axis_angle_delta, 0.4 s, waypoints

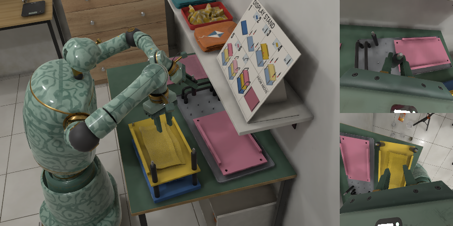R 460 -375 344, 5 -8 -100, -88 -47 0, 36. L 669 -5 205, 72 -16 -67, -23 -97 -1, 21. Base. Camera 339 -1288 1237, 12 73 -67, 97 -22 -7

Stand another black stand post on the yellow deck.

right position: 0.0 0.1 0.0
left position: -5.7 -2.8 3.0; rotation: 0.02 0.03 -1.00 12.5; gripper: 0.1
base: 0.0 0.0 0.0
